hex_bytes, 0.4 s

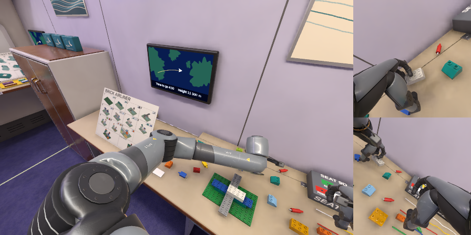R 485 492 199, 0 100 0, 57 0 82, 25, tips 17 18 107, 27 75 108, 6 44 74, -13 40 66. L 367 591 443, -2 100 -4, -56 -5 -83, 26, tips 17 -18 108, 27 -77 110, 6 -44 74, -13 -40 66. Base. Head 45 35. Camera 1394, 0 57 82, 100 0 0

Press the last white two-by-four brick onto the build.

800800800800800800BD08008008008008008008008008008008008008017FE6EE800800800BBF80080080080280F7FF800800800800800800800800800800800
